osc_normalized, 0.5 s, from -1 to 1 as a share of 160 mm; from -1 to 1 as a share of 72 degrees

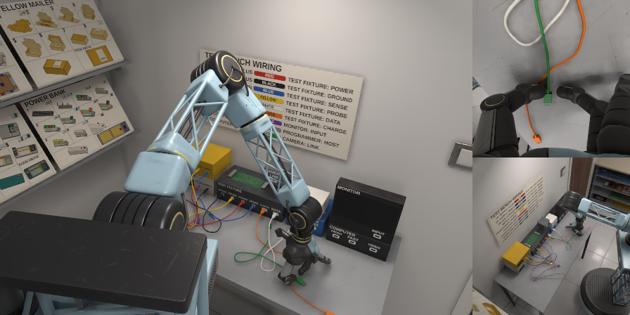R 460 -328 7, 3 -2 -100, 75 -66 4, 18, tips 0 -22 158, 30 123 159, 0 20 160, -30 124 158. Base. Camera -403 -237 975, 85 12 -52, 15 -99 2

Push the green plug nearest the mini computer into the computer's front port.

[-0.002, 0.000, -0.028, 0.000, 0.000, 0.000, 0.77, 0.000, 0.008, 0.000, 0.000, 0.000, 0.000, 0.000, -0.010, -0.001, 0.000, 0.000, 0.000, 0.000, 0.000, 0.000]
